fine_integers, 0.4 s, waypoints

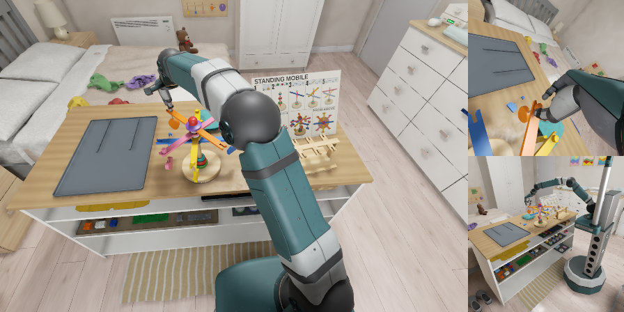R 687 348 1046, 2 1 -100, 88 47 3, 13, tips 15 27 125, 16 67 126, 6 43 74. Base. Head -6 50. Camera 17 166 1524, 64 -6 -77, -10 -100 0
68709,34801,104646,16094,26795,324,1332,1533,2683,12469,1563,6726,12589,582,4304,7378,0,0,0,-960,8727

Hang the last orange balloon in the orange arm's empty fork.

68089,33224,107707,15855,26932,-257,1773,1533,2383,12469,1563,7026,12589,571,4309,7394,-8,0,-1,-971,8720
